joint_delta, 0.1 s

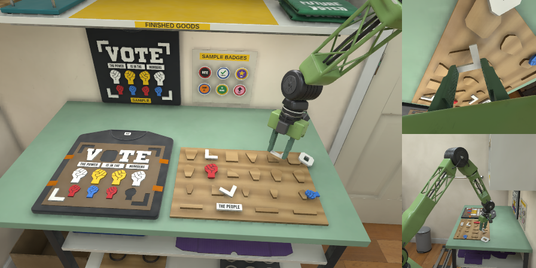R joints 12 36 111 22 36 65, 781 -94 50, 2 22 -97, -100 8 0, 43. Torso joints 557. Base. Camera 572 606 648, 48 -63 -61, -79 -62 2

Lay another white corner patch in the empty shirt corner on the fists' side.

R491500494487502506499 B500500500
